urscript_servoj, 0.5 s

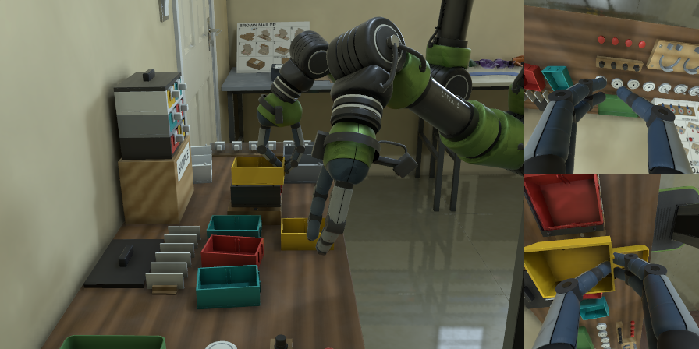R joints -29 1 112 -17 -80 -154, 471 -40 150, -4 0 -100, -100 0 4, 0, tips 0 -7 144, 12 7 146, -12 7 146. L joints 25 -6 130 -31 -94 -119, 410 423 217, 25 0 -97, -2 100 0, 14, tips 0 16 145, 12 -15 146, -12 -15 146. Torso joints 667. Base. Camera 443 1068 542, 6 -94 -35, -100 -5 -3
servoj([-0.4981, 0.0195, 1.9612, -0.3006, -1.3938, -2.6795]) # right
rq_move(255) # right
set_thumb([0.000, -0.007, 0.144]) # right
set_index([0.012, 0.007, 0.146]) # right
set_middle([-0.012, 0.007, 0.146]) # right
servoj([0.4383, -0.1028, 2.2762, -0.5345, -1.6331, -2.0837]) # left
rq_move(226) # left
set_thumb([0.000, 0.016, 0.145]) # left
set_index([0.012, -0.015, 0.146]) # left
set_middle([-0.012, -0.015, 0.146]) # left
set_torso([0.667])
set_base([0.000, 0.000, 0.0000])

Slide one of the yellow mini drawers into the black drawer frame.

servoj([-0.5071, 0.0255, 1.9546, -0.3068, -1.3957, -2.6727]) # right
set_thumb([0.000, 0.021, 0.126]) # right
set_index([0.012, -0.016, 0.133]) # right
set_middle([-0.012, -0.016, 0.133]) # right
servoj([0.4515, -0.0997, 2.2687, -0.5258, -1.6258, -2.0894]) # left
set_base([0.001, -0.131, -0.0012])
